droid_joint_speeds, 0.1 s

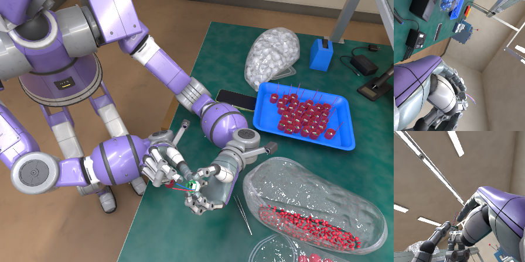R joints 95 -8 -89 75 -70 -103 138, 585 129 1030, 95 15 26, -9 -67 73, 13, tips 15 27 124, 16 66 125, 6 44 74, -10 40 66. L joints 67 29 -12 82 132 -58 74, 611 139 1030, -4 -67 74, -65 58 49, 16, tips 15 -29 124, 24 -59 125, 5 -61 125, -10 -43 56. Torso joints 305. Camera 777 36 1453, -51 32 -80, 52 85 1

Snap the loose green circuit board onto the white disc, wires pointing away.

[0.03, -0.05, 0.06, -0.21, 0.02, 0.11, 0.18, 0.87, 0.000, 0.000, 0.000, 0.000, 0.000, 0.000, 0.000, 0.000, 0.000, 0.000, 0.000, 0.000, 0.00, 0.00, 0.00, 0.00, 0.00, 0.00, 0.00, 0.98, 0.000, 0.000, 0.000, 0.000, 0.000, 0.000, 0.000, 0.000, 0.000, 0.000, 0.000, 0.000, 0.000]
